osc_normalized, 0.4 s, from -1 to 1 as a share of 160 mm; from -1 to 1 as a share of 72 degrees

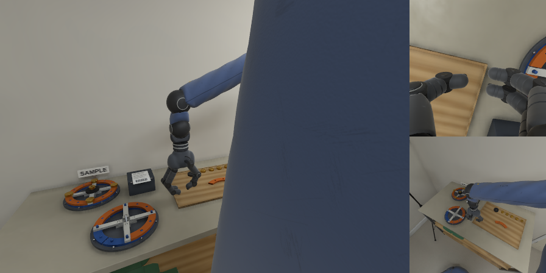R 686 -52 79, 0 0 -100, 1 100 0, 30, tips 0 -27 159, 15 25 161, -15 25 160. Base. Camera 64 229 491, 82 -51 -26, -53 -85 -1

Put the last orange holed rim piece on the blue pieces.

[0.204, -0.598, -0.004, 0.006, -0.003, 0.456, 0.61, 0.000, 0.000, 0.000, 0.000, 0.000, 0.000, 0.000, 0.000, 0.000, 0.000, 0.000, 0.000]
